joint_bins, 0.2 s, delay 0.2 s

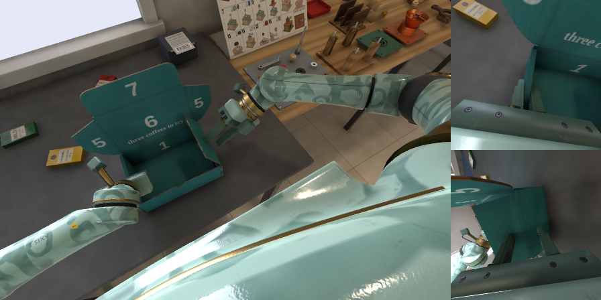R joints 35 56 -57 102 119 -55 34, 399 -164 96, 5 78 -63, -3 -63 -78, 47. L joints 47 30 -89 110 32 -93 115, 427 82 44, 62 -4 -78, -6 -100 1, 9. Torso joints 373. Base. Head -30 61. Camera 110 -33 611, 42 -24 -88, -49 -87 0

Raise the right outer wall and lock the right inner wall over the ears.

152 108 101 146 67 76 221 123 128 128 128 128 128 128 128 14 128 128 128 128 128 128
